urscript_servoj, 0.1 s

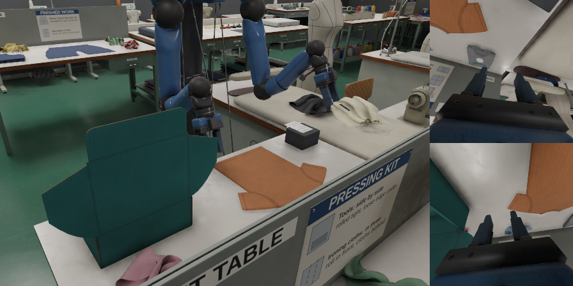R joints 9 -7 133 4 -102 -8, 437 -258 174, 40 0 -92, 0 100 0, 40. L joints 11 10 132 0 -112 0, 508 303 270, 49 10 -87, -21 98 0, 60. Torso joints 723. Base. Camera 1222 -875 724, -70 55 -46, 61 79 3
servoj([0.1612, -0.1275, 2.3232, 0.0640, -1.7846, -0.1325]) # right
rq_move(148) # right
servoj([0.1957, 0.1757, 2.3019, -0.0060, -1.9540, 0.0080]) # left
rq_move(92) # left
set_torso([0.723])
set_base([0.000, 0.000, 0.0000])

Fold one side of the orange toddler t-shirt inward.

servoj([0.1524, -0.1299, 2.3184, 0.0591, -1.7769, -0.1269]) # right
servoj([0.2033, 0.1712, 2.2939, -0.0008, -1.9420, 0.0044]) # left
